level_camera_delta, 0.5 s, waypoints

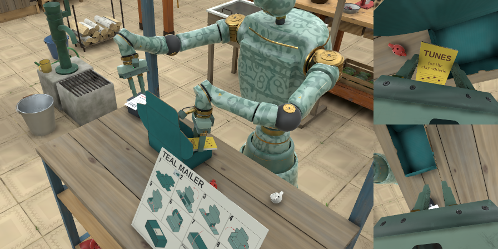R -200 762 1219, 19 95 -26, -81 0 -59, 28. L 37 875 1038, -11 99 -11, -20 8 98, 75. Base. Camera 1001, 0 61 80, 100 1 0

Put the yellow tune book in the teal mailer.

R500500500500500500500 L391513613508443505497 B500500500
